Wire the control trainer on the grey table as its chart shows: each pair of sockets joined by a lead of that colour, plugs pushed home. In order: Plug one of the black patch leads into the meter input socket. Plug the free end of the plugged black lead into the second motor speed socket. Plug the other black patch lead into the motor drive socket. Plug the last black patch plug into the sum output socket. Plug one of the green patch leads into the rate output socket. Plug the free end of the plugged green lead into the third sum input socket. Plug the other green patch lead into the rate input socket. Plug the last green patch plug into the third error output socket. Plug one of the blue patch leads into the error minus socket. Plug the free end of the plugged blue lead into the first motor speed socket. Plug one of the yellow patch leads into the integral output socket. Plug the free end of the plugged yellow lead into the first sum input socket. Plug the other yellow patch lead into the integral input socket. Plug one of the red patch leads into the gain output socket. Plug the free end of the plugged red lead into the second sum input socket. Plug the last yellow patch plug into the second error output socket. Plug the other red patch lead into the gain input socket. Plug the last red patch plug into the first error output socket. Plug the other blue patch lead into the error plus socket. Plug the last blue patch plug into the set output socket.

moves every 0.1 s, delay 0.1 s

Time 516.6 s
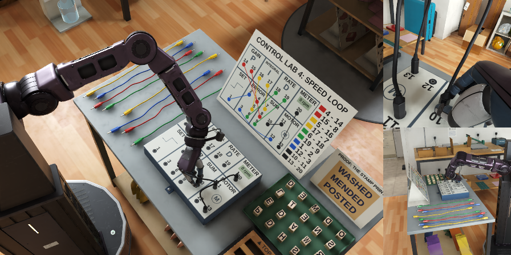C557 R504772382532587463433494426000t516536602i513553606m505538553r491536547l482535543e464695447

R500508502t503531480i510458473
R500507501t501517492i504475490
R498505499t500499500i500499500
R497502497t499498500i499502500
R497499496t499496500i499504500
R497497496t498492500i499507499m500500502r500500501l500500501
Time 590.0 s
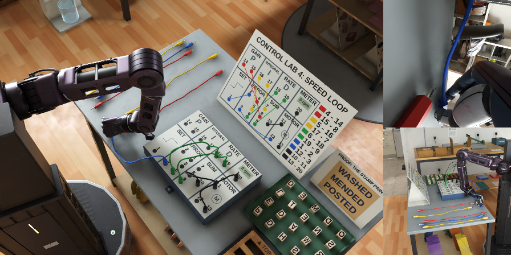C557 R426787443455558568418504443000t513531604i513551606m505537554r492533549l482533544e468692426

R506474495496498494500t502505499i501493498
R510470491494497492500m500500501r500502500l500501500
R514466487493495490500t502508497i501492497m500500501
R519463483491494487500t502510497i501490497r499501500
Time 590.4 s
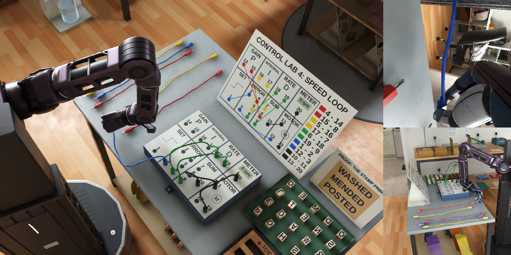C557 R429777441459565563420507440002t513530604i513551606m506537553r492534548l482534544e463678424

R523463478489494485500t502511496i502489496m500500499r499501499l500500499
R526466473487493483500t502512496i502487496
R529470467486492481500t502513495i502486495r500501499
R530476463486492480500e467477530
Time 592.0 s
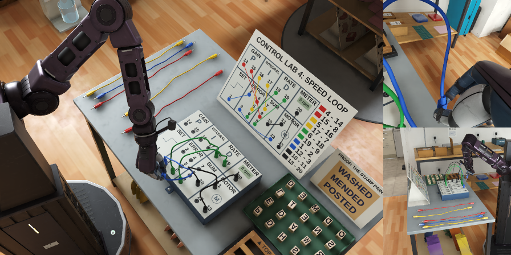C557 R480754378543590492468506405001t513531604i513551606m506538552r491536547l481535543e450666447

R535510482494497490500
R530512486495497493500
R524513490496498495500
R518513493
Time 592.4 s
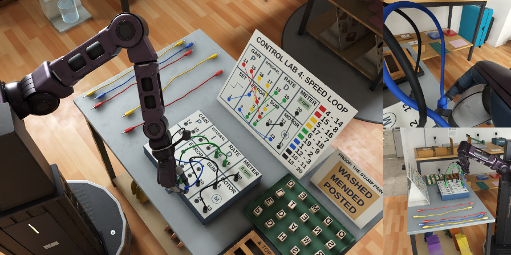C557 R496758369555583487474502403001t513531604i513551606m506538552r491536547l481535543e459678445

R511511496499499498500
R506508498t502511496i502488496
R502506499499500499500t501507498i501492498
R500504500t502506498i501493498m500499501l501499501
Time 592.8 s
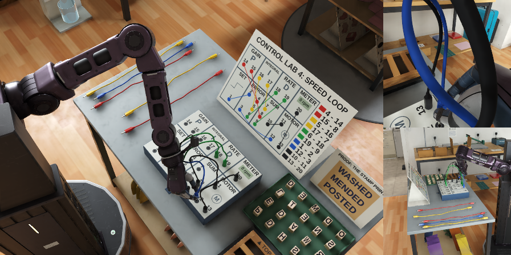C557 R502763367557581486476500403001t513531604i513551606m506538552r491536547l481535543e463686444

R500503500m500499502r500499501
Rm500499502
Rt501506498i501493498m500500502r500499501
hold
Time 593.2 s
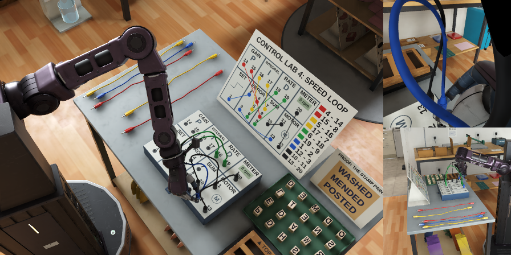C557 R503764367558580485475500403001t514530604i513551606m506537554r492535548l482535544e463687444

R498499501
hold
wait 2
R499499500500499500500
hold
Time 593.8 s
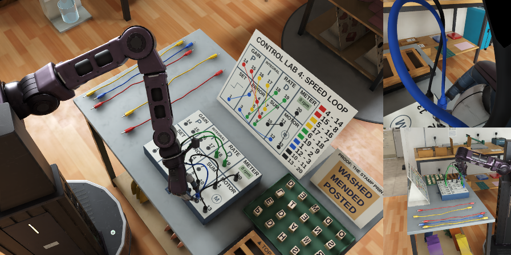C557 R502764367558580485475500403002t514530604i513551606m506537555r492535549l482534544e463687444

R499499500500497500500
R499499500500496500500
R498499500500495500500
R498499500500494500500
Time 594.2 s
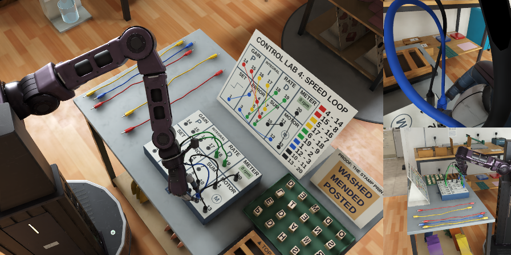C557 R502764367558581488479500402002t514530604i513551606m506537555r492535549l482534544e463686443

R499500500500494500500
R499500500500495499500
R499499500500496499500
hold
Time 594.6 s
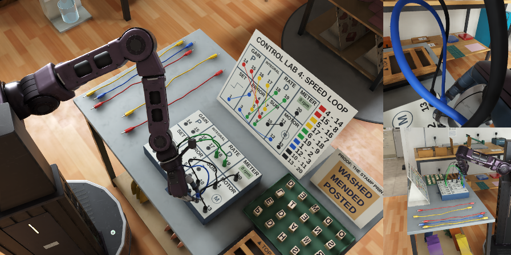C557 R503764367559580493488500401002t514530604i513551606m506537555r492535549l482534544e464685440

hold
hold
hold
R499499501500502500500
R499499501500504500500
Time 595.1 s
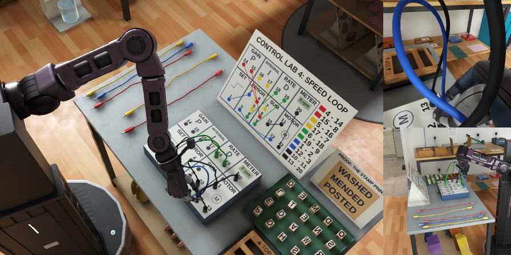C557 R503764367559580493488500401002t514530604i513551606m506537555r492535549l482534544e464685440

R498500501500506500500
R498499501500507500500t500506498r500500501l500500501
R499499501500508500500
R499499501499508500500
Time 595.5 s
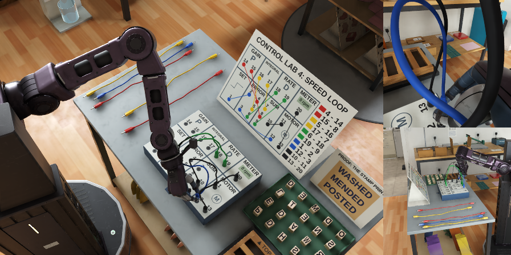C557 R502764367558580488480500402002t514530604i513551606m506537555r492535549l482534544e463686442

R499500501500508500500
R499499501500507500500
R499499501500507500500
R499499501500505500500
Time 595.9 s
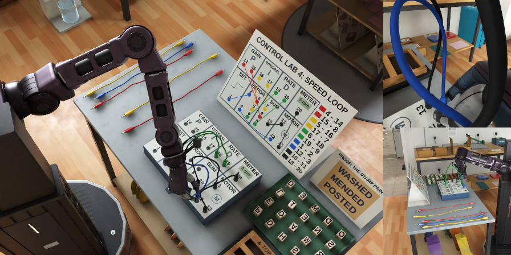C557 R502764367557580482469500405002t513530604i513551606m506537555r492535550l482534545e463688445

R499499501500503500500
hold
hold
hold
R499500501499500500500
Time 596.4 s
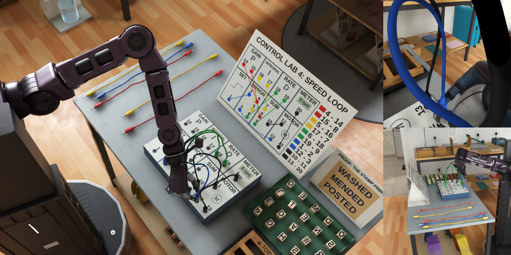C557 R502764367556581480465500406002t513530604i513551606m506537555r492535550l482534545e463688446

R499502501498500500500
R499504501497500500500
R499505501496500500500
R499505501
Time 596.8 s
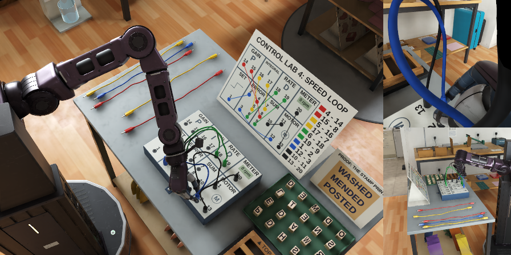C557 R502765367555580477465497406002t513530604i513551606m506537555r492535550l482534545e463691448

R499506500
R499505500
R499505500t500507498i501492498
R499499500t500508498i502491497r500500499
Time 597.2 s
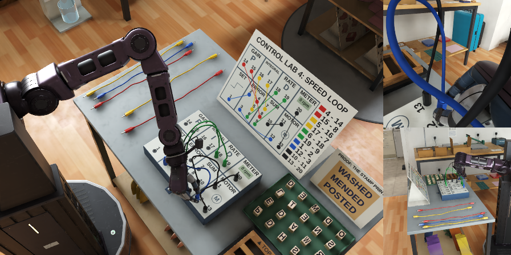C557 R502767367555580476465496406001t514531604i513551606m506537555r492535550l482534545e463695450

Rt499508498m500500499l500500499
R499497500i501491497r500501498
hold
hold
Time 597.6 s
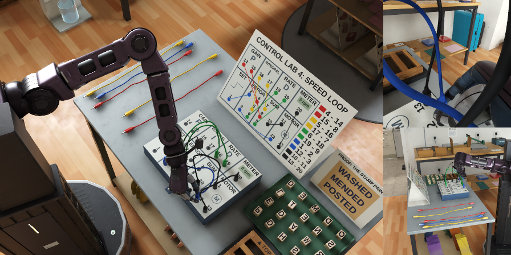C557 R502767367555580476465496406001t513530604i513550606m506537554r492536548l482534544e463695449

hold
Rt501507498i501494498
R499498501r500500501
R499496501m500500501
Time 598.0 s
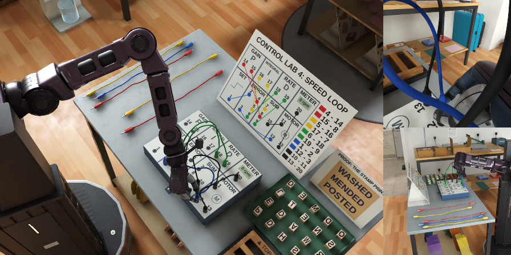C557 R502767367555580476465496406001t513530604i513551606m506537554r492536548l482534544e463695449

R498494500t501506498r500499501l501500501
hold
R499498500
hold
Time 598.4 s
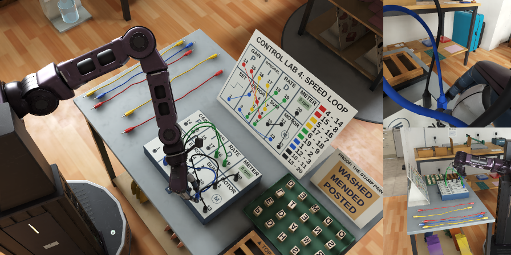C557 R502765367555580476465496406001t513531604i513551606m506537555r492535549l482534545e463693449

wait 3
R498500500
R497501500
R497503500
R498504500
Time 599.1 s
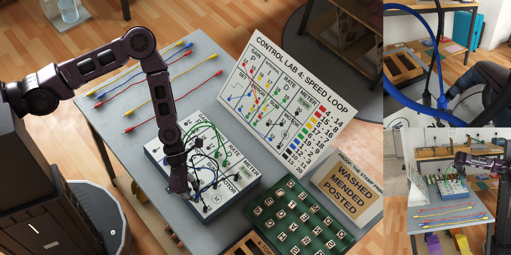C557 R502766367555580476465496406001t513531604i513551606m506537555r492535549l482534545e463694449

R499504500
R499504500
R499504500
R499503500
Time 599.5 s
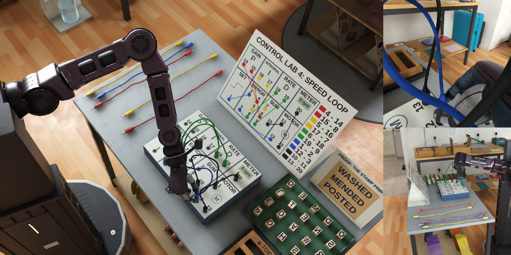C557 R502768367555580476465496406001t513531604i513551606m506537555r492535549l482534545e464695449

R499502500
hold
Rt500507498i501492498
Rt500509497i501491497m500500499r500501499l500500499
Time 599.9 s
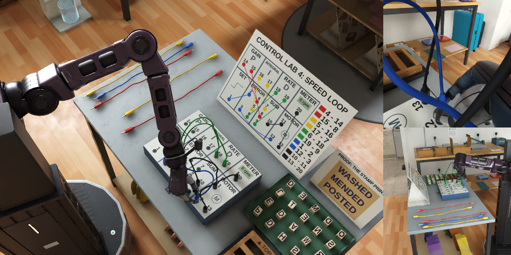C557 R502768367555580476465496406001t514531604i513551606m506537555r492535549l482534545e464696449

Rt501510497i502489497
R499499500t500512496i502487496m500500498r500501498
Rl500501499
hold
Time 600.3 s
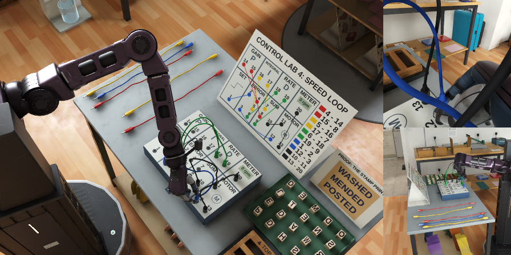C557 R502768367555580476465496406000t514531604i513551606m506537554r492536548l482534544e464696449

hold
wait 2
R499500501500500503500
R500501501501500506500t501517493i503482493
R500501501503501508500t501518492i503481492
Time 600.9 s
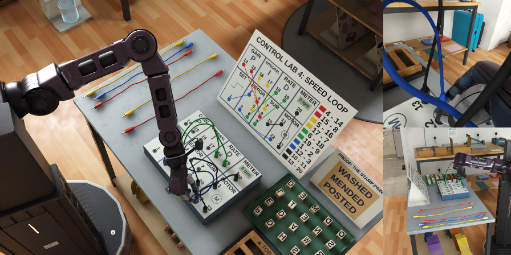C557 R502768367553581476466495406000t514531604i513551606m506537553r492536547l482535543e464696449

R500502500503501508500t502522490i505476490
R500505501502500506500t502525487i505473487
R500508503501500504500t503528484i507469483
R500511505t503531481i508466480
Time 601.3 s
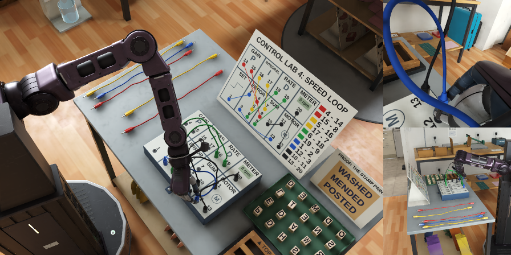C557 R502769367545586479466495406000t515533603i513551606m506537553r492536547l482535543e464692446

R500513505t503533479i508463476
R500513504t503534477i509461474
R501514503501500500500t502532479
Ri510459473
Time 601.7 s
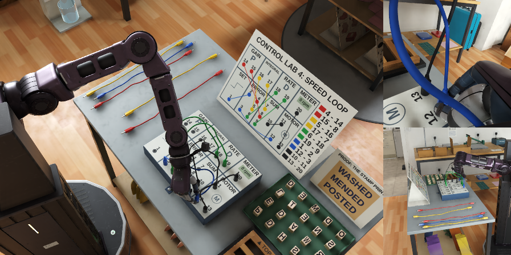C557 R502771368545587478465494406000t518537601i513554606m506537553r492536547l482535543e465695446

R500511502
hold
hold
Rt501528482
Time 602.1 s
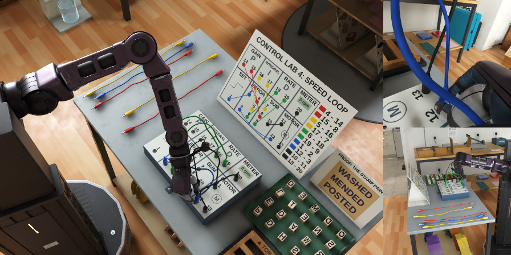C557 R502772368545587478465494406000t518538601i512555606m506537553r492536547l482535543e465695447

hold
R500509501
R500506501
R500505501502502501500
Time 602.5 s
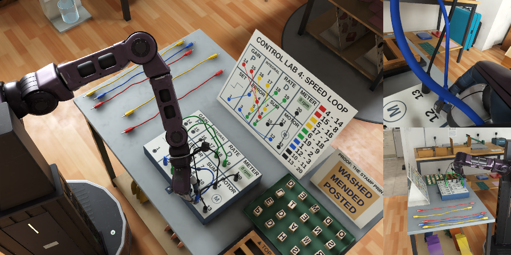C557 R502772368545587478465494406000t519538601i512555606m506537553r492536547l482535543e465696447

R500505501501506500500
R501507501501510500500
R501508501501512500500
R501510502501513500500
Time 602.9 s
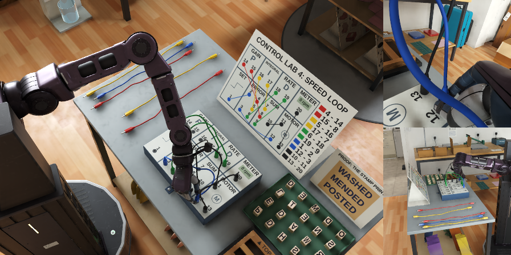C557 R503772368542587474457494410000t519538601i512554606m506537553r492536547l482535543e465696447

R501511502501514500500
R500512501502510500500
R500512500502501500500
R499511500502492501500
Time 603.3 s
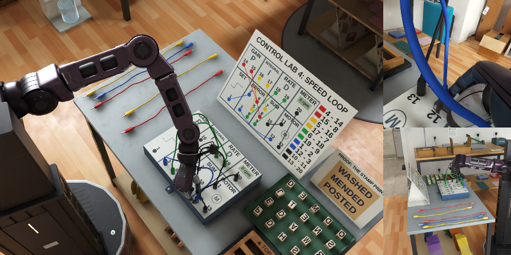C557 R503772368539586468444494417000t520538601i512554606m506537553r492536547l482535543e465699447

R498510500502488501500
R498510500502487500500
R499510500501487500500
R499509500501490500500
